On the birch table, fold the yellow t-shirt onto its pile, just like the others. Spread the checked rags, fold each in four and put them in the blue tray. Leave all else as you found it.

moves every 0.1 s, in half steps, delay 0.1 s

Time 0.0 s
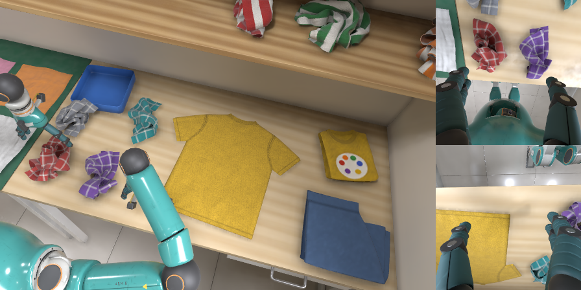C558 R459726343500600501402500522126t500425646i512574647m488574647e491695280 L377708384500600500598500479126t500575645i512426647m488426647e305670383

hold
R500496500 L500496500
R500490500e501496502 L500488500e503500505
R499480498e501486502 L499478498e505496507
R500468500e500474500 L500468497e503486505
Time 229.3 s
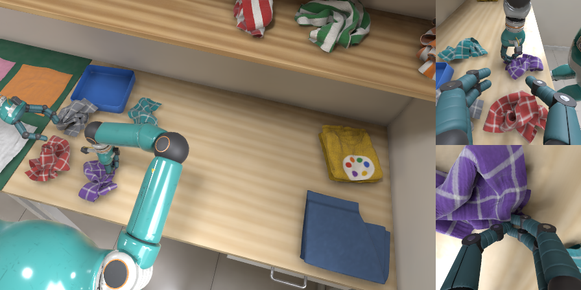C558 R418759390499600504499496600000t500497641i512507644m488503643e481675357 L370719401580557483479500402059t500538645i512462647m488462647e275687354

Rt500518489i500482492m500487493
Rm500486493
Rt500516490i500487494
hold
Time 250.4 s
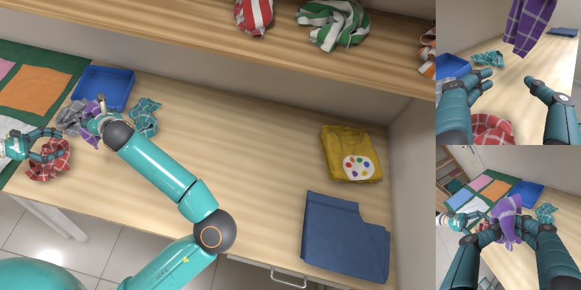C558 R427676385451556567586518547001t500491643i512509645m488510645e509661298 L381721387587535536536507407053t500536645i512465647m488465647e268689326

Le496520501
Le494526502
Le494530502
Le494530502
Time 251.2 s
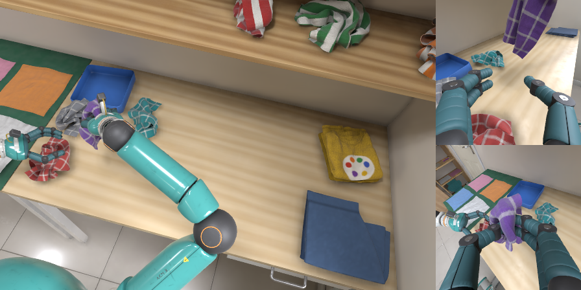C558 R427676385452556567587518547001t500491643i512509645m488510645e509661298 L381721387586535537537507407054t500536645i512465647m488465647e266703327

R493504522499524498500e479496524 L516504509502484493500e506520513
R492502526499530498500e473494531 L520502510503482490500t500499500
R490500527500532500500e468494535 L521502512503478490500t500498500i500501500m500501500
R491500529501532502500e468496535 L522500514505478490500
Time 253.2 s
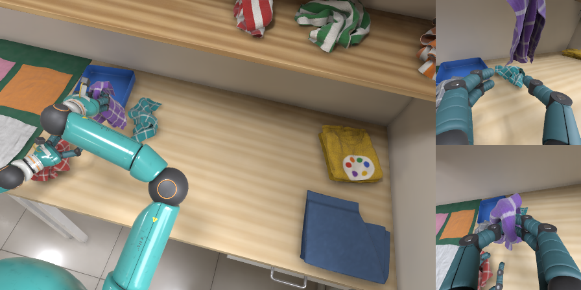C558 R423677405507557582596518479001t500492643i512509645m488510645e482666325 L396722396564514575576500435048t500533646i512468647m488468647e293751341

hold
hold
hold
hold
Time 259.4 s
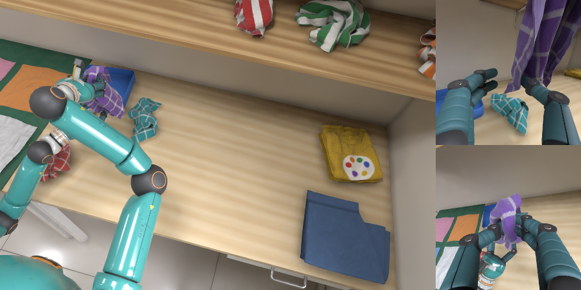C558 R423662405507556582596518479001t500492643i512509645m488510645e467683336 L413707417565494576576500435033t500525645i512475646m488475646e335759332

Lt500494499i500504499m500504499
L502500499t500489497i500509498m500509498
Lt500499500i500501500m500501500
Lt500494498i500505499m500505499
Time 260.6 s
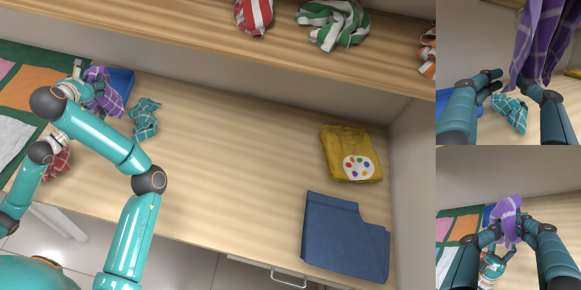C558 R423662405507556582596518479001t500492643i512509645m488510645e467683336 L414707417565494576576500435020t500519645i512482646m488482646e336760331

L502500499t500498501i500502500m500502500
Lt500496499i500504499m500505499
Lt500490496i500510497m500510497
Lt500501500i500500501m500500501
Lt500503502i500497501m500498501
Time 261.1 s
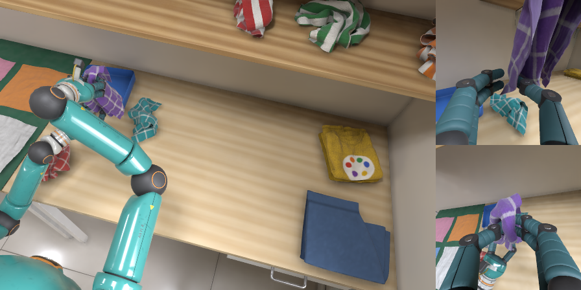C558 R423662405507556582596518479001t500492643i512509645m488510645e467683336 L414707416565494576576500435006t500511643i512489645m488489645e336760331

Lt500501501i500500501m500500501
L502500499t500499501e508502497
Lt500500501i500501500m500501500e509502497
L502500499t500492497i500506498m500507498
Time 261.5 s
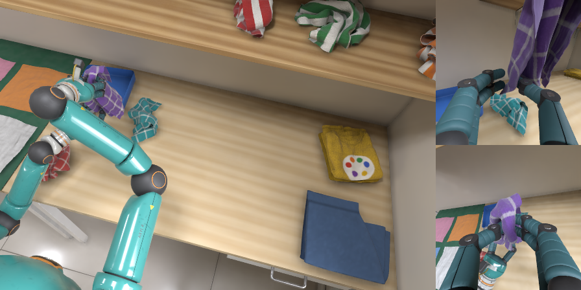C558 R423662405507556582596518479001t500492643i512509645m488510645e467683336 L414707416565494576576500435009t500514645i512488646m488488646e338760331

Lt500498500i500502500m500501500
Lt500494498i500505499m500504499
Lt500491496i500507497m500507497
Lt500485493i500512495m500512495
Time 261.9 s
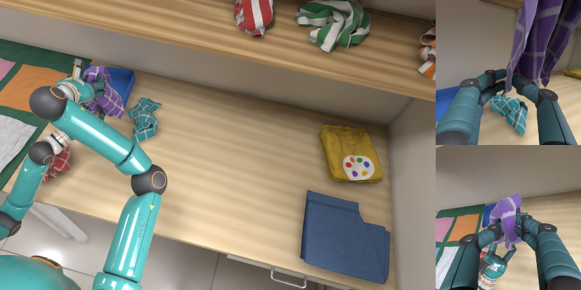C558 R423662405507556582596518479001t500492643i512509645m488510645e467683336 L414707416565494576576500435000t500509644i512492645m488492645e338760331

Lt500479487i500517491m500518491
L502500499t500479487i500518491m500518491
Lt500479487
hold
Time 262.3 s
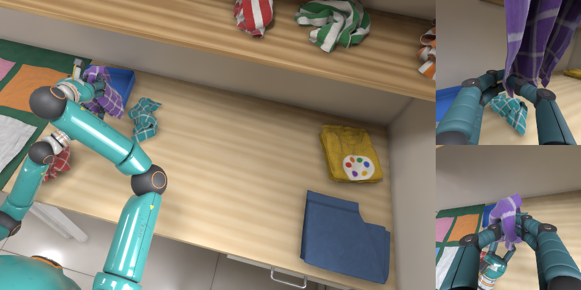C558 R423662405507556582596518479001t500492643i512509645m488510645e467683336 L415707416565494576576500435000t500505642i512494644m488496644e338760331

Li500518491
hold
hold
hold
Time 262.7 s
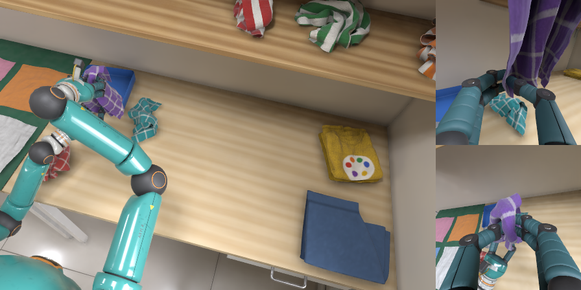C558 R423662405507556582596518479001t500492643i512509645m488510645e467683336 L415707416565494576576500435000t500504642i512494644m488496644e338760331

hold
hold
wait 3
R504500501500498500500 L497496499496502501500
R508500499500496500500 L496492499492502501500
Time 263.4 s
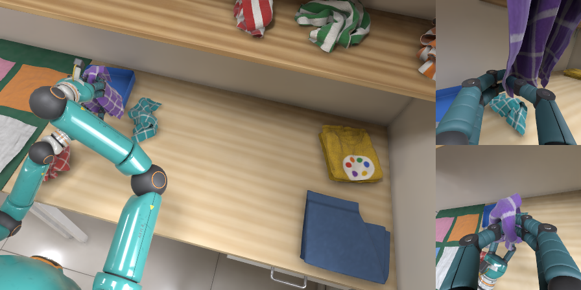C558 R423662405507556582596518480001t500492643i512509645m488510645e468683336 L414707416565495576576500435000t500504642i512494644m488496644e338760331

R512500498500494500500 L496490499490502497500
R515500499500494500500 L496490499490504497500
R515500499500492500500 L495488498489504498500
R513500500500492500500 L493488498487504498500e505490513
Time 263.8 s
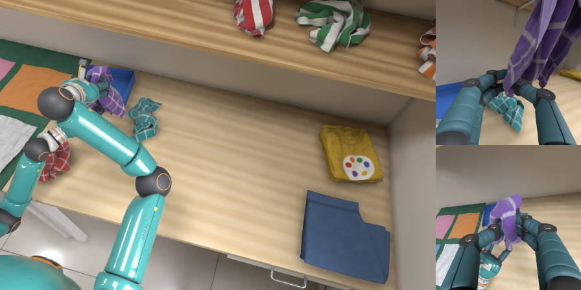C558 R426662404503556583597518484001t500492643i512509645m488510645e471684336 L413704416567500574574493433000t500504642i512494644m488496644e337758334

R515500501500492500500 L493488498487504498500m500516492
R517500500500492500500 L494488500486504496500
R517500500500490500500 L494486500486504496500
R517500500501490502500 L493484498484504497500
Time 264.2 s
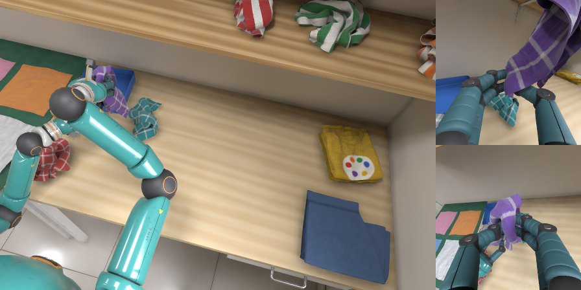C558 R428662404498556583598518490001t500492643i512509645m488510645e474686335 L412702416569505572572486432000t500504642i512494644m488496644e338756336

R519500500501490502500 L492484496483504495500
R519500500500490500500 L494484496483504495500
R517502500500490500500 L494484496483504495500
R517500500500488500500 L494482496482504496500
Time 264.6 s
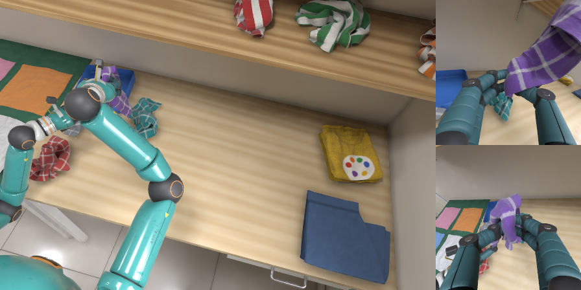C558 R433662404491556582598518498001t500492643i512509645m488510645e479688333 L411698415572512568569474432000t500504642i512494644m488497644e339752341

R517500500500488500500 L492482496482504496500
R518502502500488500500 L492480496482504496500
R516502503500486500500 L494482496479504495500
R514502504500486500500 L495480493479504495500
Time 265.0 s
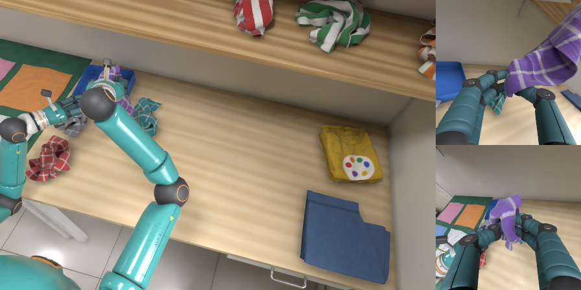C558 R436662405483557581598518508001t500492643i512509645m488510645e482690332 L409695414575519564566462435000t500504642i512494644m488497644e340747346

R512502504501486502500 L495482493479504495500
R510502505500486500500 L495480493480504492500m500515492e516480516
R508502506500486500500 L495480493480504492500e518480515
R506502504500486500500 L497480492478504493500
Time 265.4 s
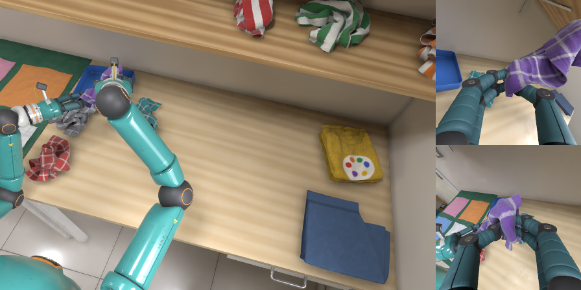C558 R438663406474557578597518519001t500492643i512509645m488510645e485692331 L408691412578525558561449440000t500504642i512494644m488497643e342743349

R505504507500486500500 L499478492476502491500
R505508507501484502500 L499476490476502491500
R503514508500482500500 L500476487475504490500
R503516509500482500500 L499476485473504488500
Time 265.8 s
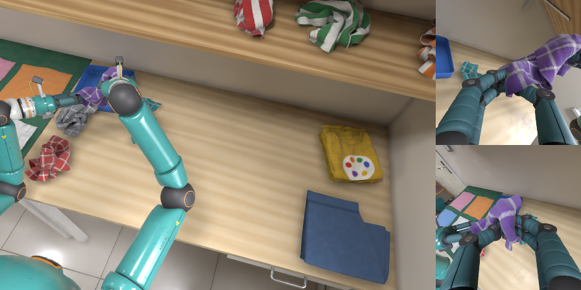C558 R439665407465557575594518530001t500492643i512509645m488510645e486694330 L408686409581529551556435449000t500504642i512494644m488498643e345737353

R504520511500480500500 L499476484471502489500i500519491
R504524511500480500500t500522487 L498474482471502489500
R503526509501480502500t500521488i500483492m500482492 L500472481469502490500
R503526509501480502500t500520489i500484492m500483492 L500474483469500490500t500480487e495470517
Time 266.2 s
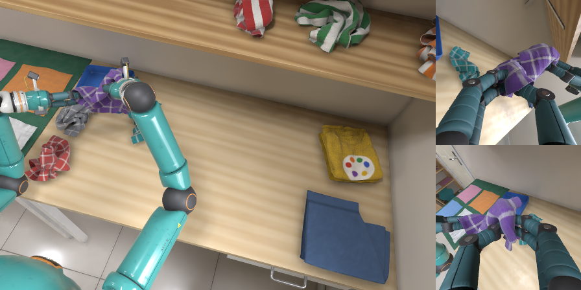C558 R439669409454557569588518544001t500491643i512509645m488510645e487697330 L408680405584533542549420464000t500504642i512494645m488498643e349731356

R504528511502480499500t500518490i500485493m500485493 L500474483469500490500i500519490e481472517
R503528509502482499500t500517491i500487494m500486494 L499476484469500490500e481472517
R503528509500484500500t500515493i500488495m500488495 L500478487469500490500e482472515
R503524508501484502500t500513494i500490496m500490496 L502478489470500492500m500514492e480472515
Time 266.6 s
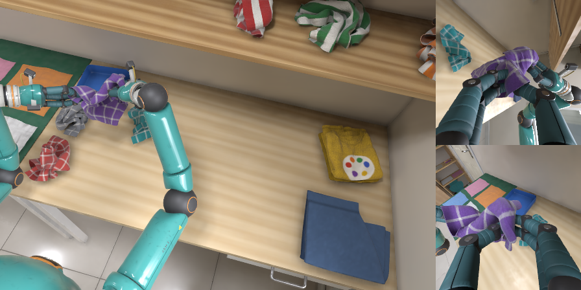C558 R440675411446556563582518554002t500491643i512509645m488510645e487700329 L408676402587535535543412482000t500504642i512494645m488498643e346727359

R502518506501486502500t500511496i500492497m500491497 L501480491470498493500e479472514
R501520504500488500500t500510496i500492497m500492497 L500484494471498495500e481474513
R501514502499490498500t500506497i500495498m500494498 L501482496473498495500e489474510
R503514501499492498500t500498500i500501500m500500499 L502488499475498496500e493478509
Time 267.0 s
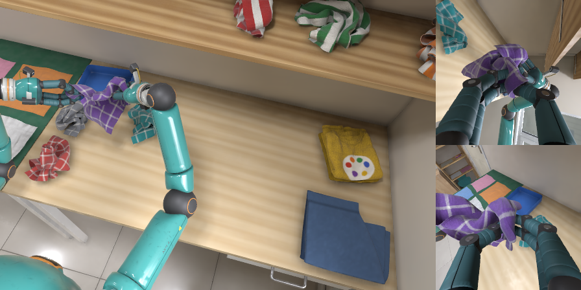C558 R440680412440556556576518563003t500491644i512510645m488511646e487702329 L408672400588539527539408505000t500504641i512494645m488499643e341719362

R502508499500492500500t500493502i500505501m500504501 L503486501477498495500t500480488e494478508
R502510499500492500500t500492502i500506501m500506501 L503490501475498496500e492480507
R502510499500494500500t500490502i500508501m500508501 L502490499478498497500e494480506
R502510499500494500500t500495500i500505500m500505500 L500490500478498497500e493482505
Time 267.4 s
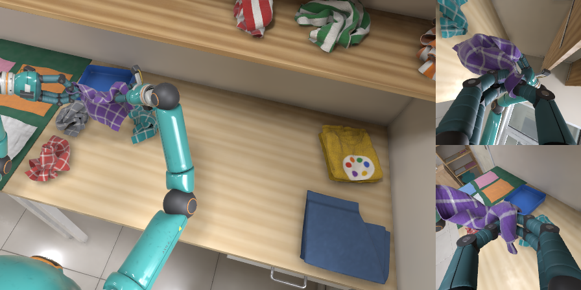C558 R440681412437556553572518567017t500482646i512516647m488516647e487703329 L409669400589540522536409522000t500503641i512494645m488499643e340715364

R504510499500494500500t500494500i500506500m500506500 L501490502477496495500e497486503
R506508498500494500500t500497500i500503500m500503500 L501490502479496495500
R506508498t500494500i500506500m500506500 L502492499479496495500
R506506498500496500500t500496500i500504500m500504500 L502492499479496495500e497490503
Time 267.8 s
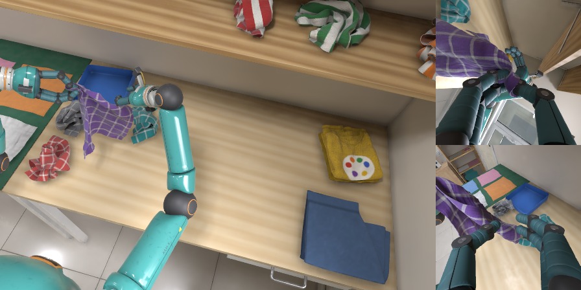C558 R441684412435557550569518570028t500477646i512522647m488522647e487703328 L409667400590541517532413537000t500503641i512494645m488499643e340712365

R505506496500494500500t500493500i500507500m500507500 L500492500479496495500e495490504
R506506498t500497500i500504500m500504500 L501494502479496495500
R508506497500496500500t500494500i500506500m500506500 L502494499479496495500
R509504497500496500500t500497500 L502494499480498496500
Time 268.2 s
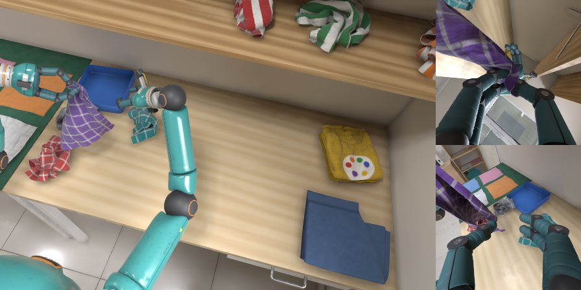C558 R442685411433556548567518572040t500471646i512528647m488528647e488704328 L409666400591540514527419552000t500503641i512494645m488499643e340711365

R507504495500496500500t500495500i500505500m500505500 L500494500480498496500
R507502495500496500500 L500494500482496496500m500514493
R508502497500496500500 L501496502482496496500e494496500
R509500497500496500500 L503496501481498494500e484494501
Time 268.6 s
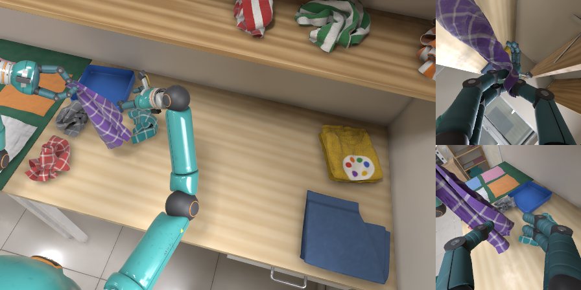C558 R444685410432556546565518574049t500467646i512532647m488532647e488704328 L409664400592539511524426562000t500503641i512494645m488499643e340710365

R511500494500496500500 L501496502479498495500
R514502491500496500500 L501498502480498496500
R517500488500496500500 L503496501482496498500t500480488
R520500485500496500500 L503496501482496498500
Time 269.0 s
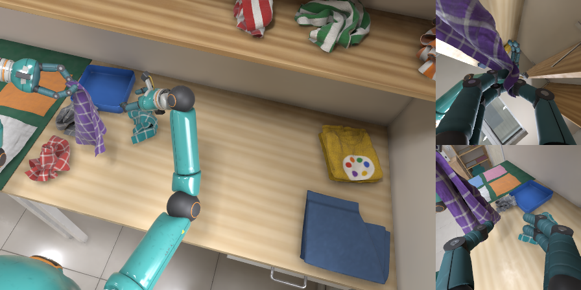C558 R447685408430556544562518576050t500466646i512533647m488533647e490704327 L410664400593537506521436574000t500503641i512494645m488499643e339708366

R522498484500496500500 L501496504482498496500
R525500481500496500500 L502498506482498496500t500480487i500520489m500514492
R527500480500496500500 L504498505482498498500
R528500478 L504496505482498498500
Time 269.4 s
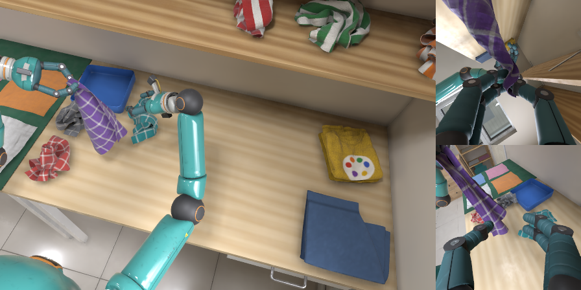C558 R452685404429556542560518578050t500466646i512533647m488533647e493705325 L410663401593536503518446583000t500503642i512493645m488499643e340707366

R530498477500498500500 L502496506484498497500
R530498477500496500500 L502498506484498497500
R528498476 L502498506484498497500
R529498475500498500500 L502498506485498499500
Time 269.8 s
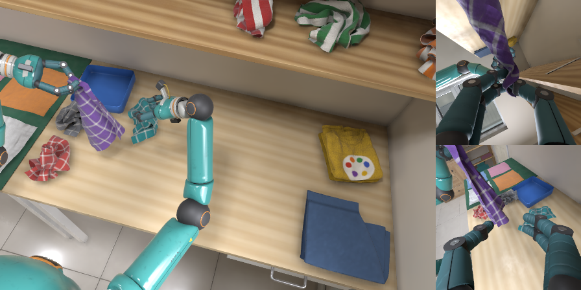C558 R458685400428556540558518579050t500466646i512533647m488533647e496706323 L411662402594534500516455588000t500503642i512493645m488499643e341707366

R528498478500498500500 L502498506485498499500
R528498478500496500500 L502500506487498498500
R526500478 L502500506487498498500
R524498479 L502498506487498498500
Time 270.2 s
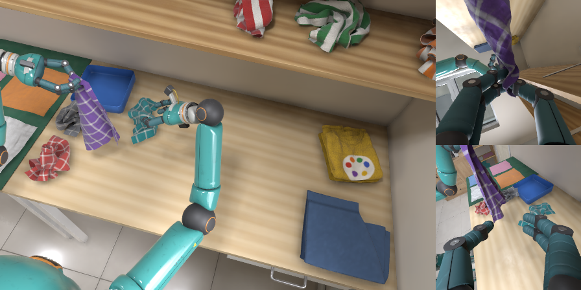C558 R464685394427556539557518580050t500466646i512533647m488533647e501707319 L411662404594533498514466593000t500503642i512493645m488499643e342706366

R523498481500498500500e522494484 L501498504489498499500
R521498482e524492483 L501500504491498499500
R520498485e522492484 L503500503491498499500
R518498485500498500500e518494485 L501500504491498499500
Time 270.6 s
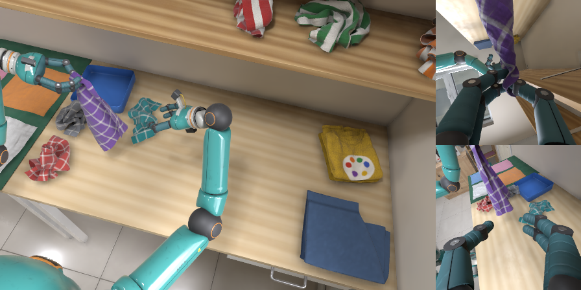C558 R469684390427556538556518581050t500466646i512533647m488533647e505706316 L412662404595532497513472595000t500503642i512493645m488499643e342705366

Re512494492 L501498502493500498500
hold
R500500500 L500500500500500500500
hold
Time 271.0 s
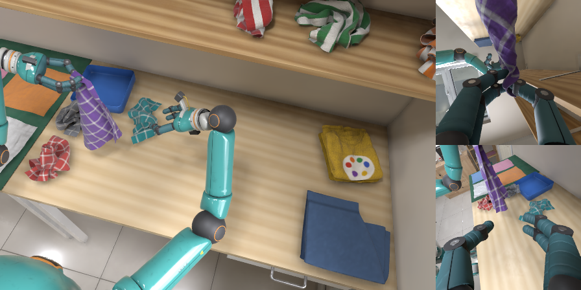C558 R470684389426556538555518581050t500466646i512533647m488533647e507705314 L412662405595531496512476596000t500503642i512493645m488499643e342705366

hold
hold
hold
hold
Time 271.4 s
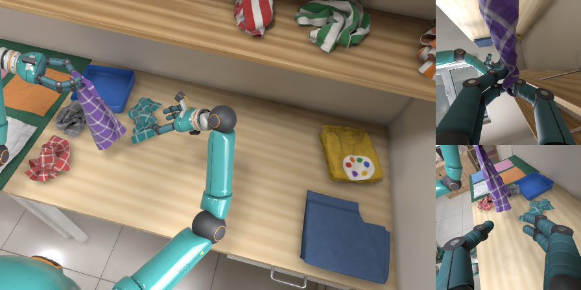C558 R471684389426556538555518581050t500466646i512533647m488533647e507705314 L412662405595531496512476596000t500503642i512493645m488499643e342705366

hold
hold
hold
hold
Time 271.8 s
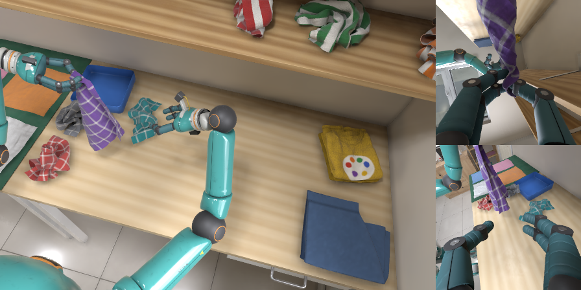C558 R471684389426556538555518581050t500466646i512533647m488533647e507705314 L412662405595531496512476596000t500503642i512493645m488499643e342705366

hold
hold
hold
hold
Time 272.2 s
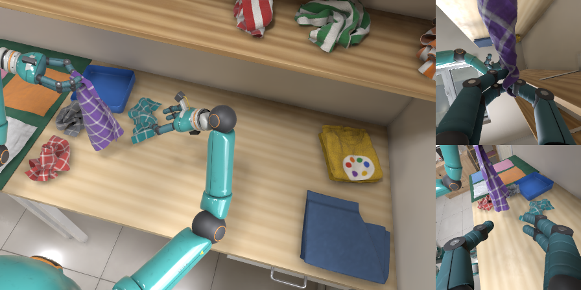C558 R471684389426556538555518581050t500466646i512533647m488533647e507705314 L412662405595531496512476596000t500503642i512493645m488499643e342705366

hold
hold
hold
hold
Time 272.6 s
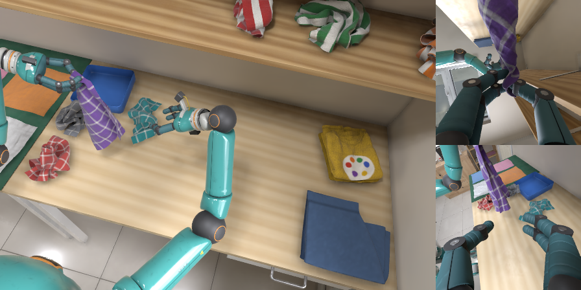C558 R471684389426556538555518581050t500466646i512533647m488533647e507705314 L412662405595531496512476596000t500503642i512493645m488499643e342705366

hold
hold
hold
hold
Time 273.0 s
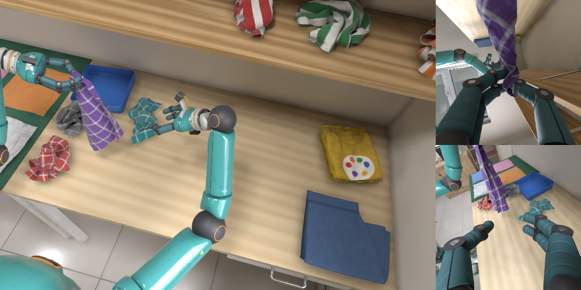C558 R471684389426556538555518581050t500466646i512533647m488533647e507705314 L412662405595531496512476596000t500503642i512493645m488499643e342705366

hold
hold
hold
hold
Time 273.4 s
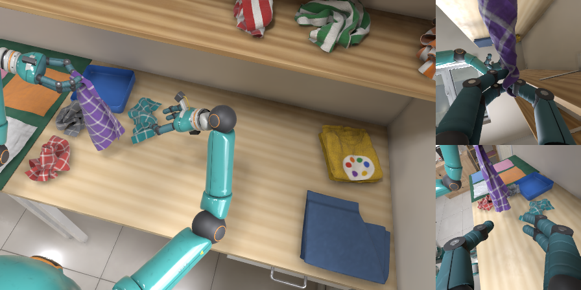C558 R471684389426556538555518581050t500466646i512533647m488533647e507705314 L412662405595531496512476596000t500503642i512493645m488499643e342705366

hold
hold
hold
hold
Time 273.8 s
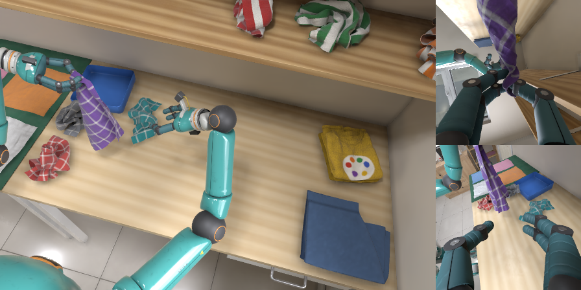C558 R471684389426556538555518581050t500466646i512533647m488533647e507705314 L412662405595531496512476596000t500503642i512493645m488499643e342705366

hold
hold
hold
hold
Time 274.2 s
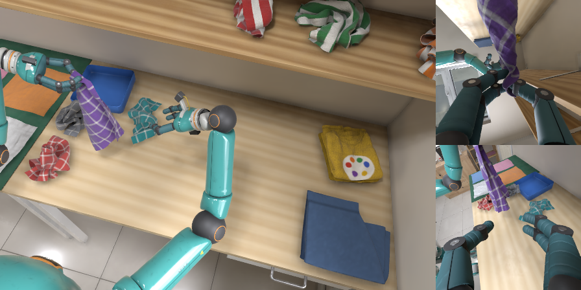C558 R471684389426556538555518581050t500466646i512533647m488533647e507705314 L412662405595531496512476596000t500503642i512493645m488499643e342705366

hold
hold
hold
hold
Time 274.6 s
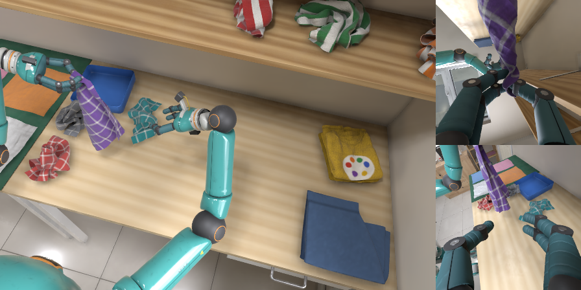C558 R471684389426556538555518581050t500466646i512533647m488533647e507705314 L412662405595531496512476596000t500503642i512493645m488499643e342705366

hold
hold
hold
hold
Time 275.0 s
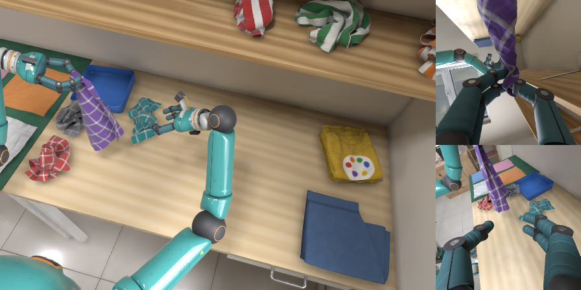C558 R471684389426556538555518581050t500466646i512533647m488533647e507705314 L412662405595531496512476596000t500503642i512493645m488499643e342705366

hold
hold
hold
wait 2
R494506500503504501500 L500500500500496500500
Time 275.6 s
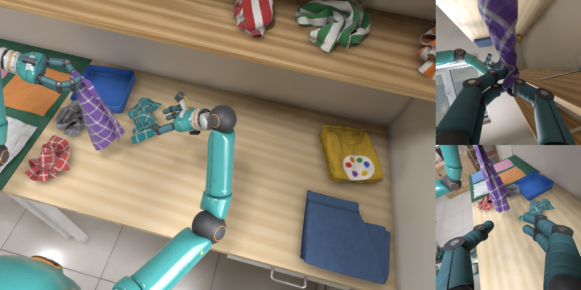C558 R471684389426556538555518581050t500466646i512533647m488533647e507705314 L412662405595531496512476596000t500503642i512493645m488499643e342705366

R487512500505506502500t500501500m500499500 L500498500500492500500
R481518500508508504500 L500498500500490500500
R477522502510510505500i500499500 L501496502500486500500
R475526502510512505500 L501498502500484500500e501512497
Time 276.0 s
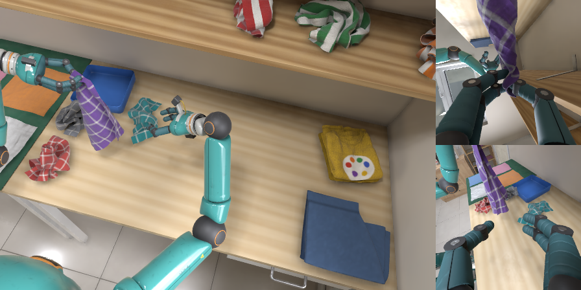C558 R467688389428552545560515579049t500467646i512533647m488532647e508713311 L412661405595531503505476597000t500503642i512493645m488499643e341707366

R473528503513512506500t500501500 L501496502500484500500
R469530502515514506500t500504499i500497499m500497499 L500496500500482500500
R469532502515514506500t500502500i500498500m500498500 L500496500500480500500
R467532503515516507500t500504500i500497500m500497500 L500496500500480500500
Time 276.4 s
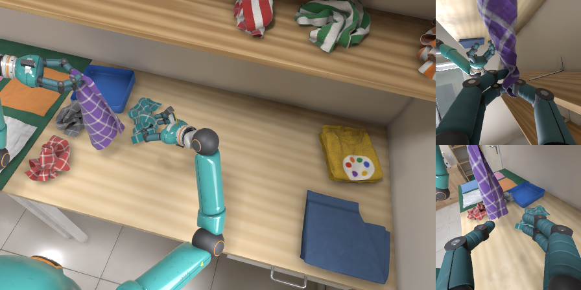C558 R460694390431544557567509574044t500469645i512530646m488530646e507724306 L412660405594531516492475597000t500503642i512493645m488499643e341709365

R465532504515516507500t500501500 L501496502500480500500
R465534502515516507500t500503500i500498500m500498500 L501496502500478500500
R465534502515516507500t500501500i500499500m500500501 L501496502500478500500
R467534503515516507500t500499500m500499500 L500496500500480500500
